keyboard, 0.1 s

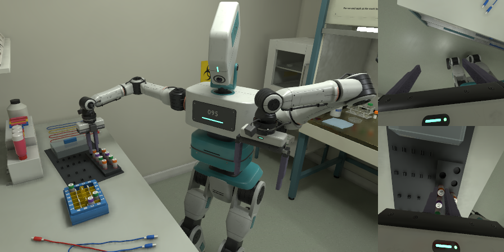R -490 707 1260, 0 100 0, 78 0 63, 20. L 227 501 729, 0 100 0, -83 0 56, 128. Base. Camera 781, 1 41 91, 100 -2 0

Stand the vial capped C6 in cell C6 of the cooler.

R> r3 x20
